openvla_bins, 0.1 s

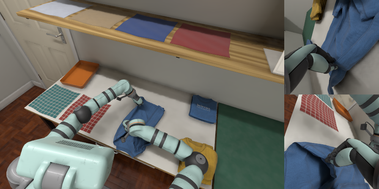R -89 215 857, -5 67 74, -50 -66 56, 0, tips 11 41 103, 17 35 103, 3 43 107. L -21 72 1010, 8 40 91, -85 -46 28, 0, tips 13 -35 104, 19 -42 106, 4 -37 104. Base. Camera 1641, 5 -67 -74

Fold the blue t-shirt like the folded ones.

129 125 124 128 128 128 2 128 128 128 128 128 128 128 128 128 130 127 125 128 128 128 2 128 128 128 128 128 128 128 128 128 128 128 128
